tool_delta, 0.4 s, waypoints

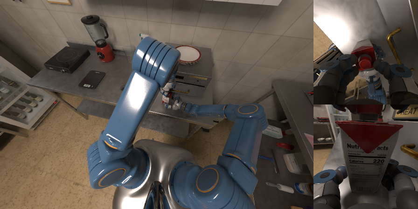R 89 687 458, -83 20 52, 53 0 85, 50, tips 0 -38 116, 16 34 117, -15 35 117. L 81 577 464, 2 100 2, 69 -2 72, 30, tips 0 27 116, 15 -26 118, -15 -26 118. Camera 730, 0 85 52, 100 0 0

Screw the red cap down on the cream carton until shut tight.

R500500500500500500485t500509498i501493498m499493498 L501502504510500500501t500500500i500500500m500500500
